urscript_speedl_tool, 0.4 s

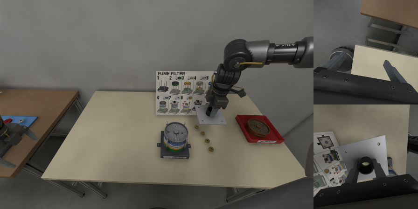R 268 454 421, 0 100 0, -4 0 -100, 39. L -563 507 244, 0 100 0, 5 0 100, 110. Base. Camera 1520, 0 69 72, 100 0 0

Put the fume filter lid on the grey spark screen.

speedl(in_tool([-0.219, 0.096, -0.001, 0.00, 0.00, 0.00]), a=5) # right
rq_move(185) # right
speedl(in_tool([0.000, 0.000, 0.000, 0.00, 0.00, 0.00]), a=5) # left
rq_move(0) # left
set_base([0.000, 0.000, 0.000])
